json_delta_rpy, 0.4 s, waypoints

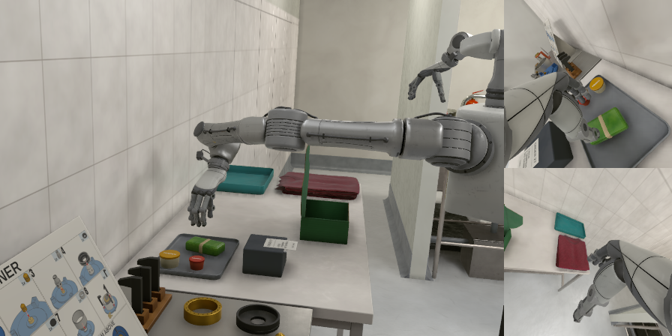R 439 -513 445, 0 0 -100, 100 0 0, 104, tips 9 -10 133, 25 112 135, 7 113 135, -11 113 131. L 724 405 112, 0 0 -100, 28 -96 0, 65, tips 12 -10 134, 25 -91 136, 6 -91 135, -11 -92 131. Base. Camera -317 1487 626, 61 -76 -23, -78 -63 4

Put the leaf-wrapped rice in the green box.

{"right": {"position": {"x": 0.0, "y": -0.2, "z": 0.2}, "rotation": {"roll": -0.1, "pitch": -0.1, "yaw": 0.0}}, "left": {"position": {"x": -7.6, "y": -7.3, "z": -52.8}, "thumb": {"thumb_x": 0.1, "thumb_y": 0.2, "thumb_z": 0.0}, "index": {"index_x": 0.0, "index_y": -0.2, "index_z": 0.0}, "middle": {"middle_x": 0.0, "middle_y": 0.4, "middle_z": 0.0}, "ring": {"ring_x": 0.0, "ring_y": 0.2, "ring_z": 0.0}}, "base": {"forward": -0.1, "left": -0.1, "turn_left": 0.0}}
